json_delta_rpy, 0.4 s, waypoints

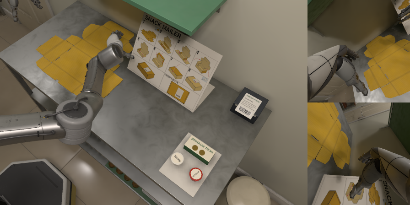R 847 -188 1007, 66 -6 -75, 32 93 21, 104, tips 9 -10 133, 25 112 135, 6 113 135, -11 113 131. L 660 212 1129, 0 0 -100, -100 0 0, 104, tips 9 10 133, 25 -112 135, 7 -113 135, -11 -113 131. Base. Camera 278 -821 1872, 41 33 -85, 62 -78 0

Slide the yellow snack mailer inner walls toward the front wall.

{"right": {"position": {"x": -29.9, "y": -20.4, "z": -52.9}, "rotation": {"roll": -4.2, "pitch": 24.8, "yaw": -18.1}, "thumb": {"thumb_x": 0.0, "thumb_y": 0.1, "thumb_z": 0.0}, "index": {"index_x": 0.0, "index_y": -0.1, "index_z": 0.1}, "middle": {"middle_x": 0.0, "middle_y": -0.1, "middle_z": 0.0}, "ring": {"ring_x": 0.0, "ring_y": -0.2, "ring_z": 0.1}}, "left": {"position": {"x": 0.0, "y": -0.1, "z": 0.1}, "rotation": {"roll": -0.1, "pitch": 0.1, "yaw": 0.0}}, "base": {"forward": 0.0, "left": 0.2, "turn_left": 0.0}}
